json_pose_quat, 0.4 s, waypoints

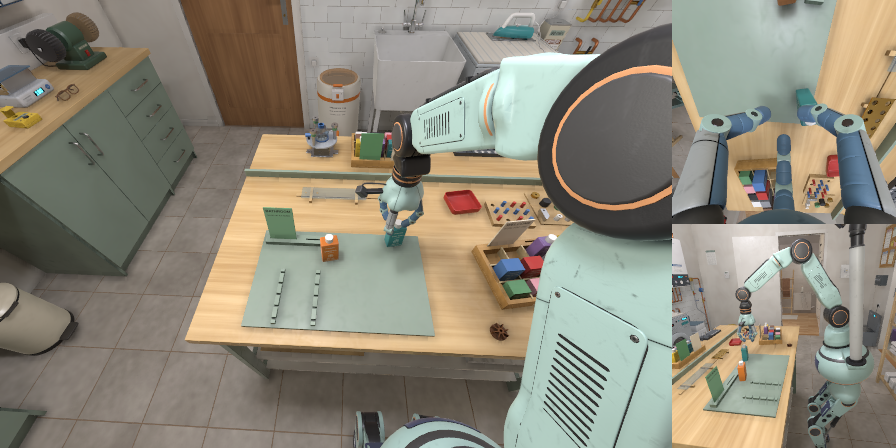R 467 89 164, 0 -1 -100, 91 -42 1, 36, tips 0 -26 146, 23 13 146, -23 13 146. Base. Camera 47 214 683, 62 3 -78, 5 -100 0
{"arm": {"position": [0.467, 0.089, 0.164], "rotation": [0.005, 0.844, 0.536, 0.000], "gripper": 0.036, "thumb": [0.000, -0.026, 0.146], "index": [0.023, 0.013, 0.146], "middle": [-0.023, 0.013, 0.146]}, "base": [0.000, 0.000, 0.000]}

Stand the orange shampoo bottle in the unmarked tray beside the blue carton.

{"arm": {"position": [0.458, 0.251, 0.140], "rotation": [0.001, 0.719, 0.694, 0.002]}}
